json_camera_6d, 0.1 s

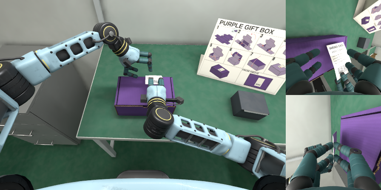R 49 -46 564, 3 -55 84, -1 84 55, 0, tips 19 -6 131, 19 6 130, -19 6 130, -19 -5 130. L 4 -107 613, 57 44 69, 82 -28 -50, 60, tips 19 38 120, 19 -38 120, -19 -38 120, -19 38 120. Base. Head 0 57. Camera 641, 0 -54 -84
{"right": {"position": [0.049, -0.046, 0.564], "rotation": [0.999, 0.028, -0.020, -0.012, 0.835, 0.550], "gripper": 0.000, "thumb": [0.019, -0.006, 0.131], "index": [0.019, 0.006, 0.130], "middle": [-0.019, 0.006, 0.130], "ring": [-0.019, -0.005, 0.130]}, "left": {"position": [0.004, -0.107, 0.613], "rotation": [0.024, -0.855, 0.518, 0.818, -0.281, -0.502], "gripper": 0.060, "thumb": [0.019, 0.038, 0.120], "index": [0.019, -0.038, 0.120], "middle": [-0.019, -0.038, 0.120], "ring": [-0.019, 0.038, 0.120]}, "base": [0.000, 0.000, 0.000], "head": [0.002, 0.996]}

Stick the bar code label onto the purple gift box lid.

{"right": {"position": [0.030, -0.033, 0.581], "rotation": [1.000, 0.010, -0.011, -0.003, 0.860, 0.510], "gripper": 0.000, "thumb": [0.019, 0.004, 0.126], "index": [0.019, -0.009, 0.123], "middle": [-0.019, -0.007, 0.123], "ring": [-0.019, 0.011, 0.122]}, "left": {"position": [0.004, -0.107, 0.612], "rotation": [0.024, -0.855, 0.518, 0.818, -0.281, -0.501], "gripper": 0.059, "thumb": [0.019, 0.038, 0.120], "index": [0.019, -0.038, 0.120], "middle": [-0.019, -0.038, 0.120], "ring": [-0.019, 0.039, 0.120]}, "base": [0.000, 0.000, 0.000], "head": [0.002, 0.996]}
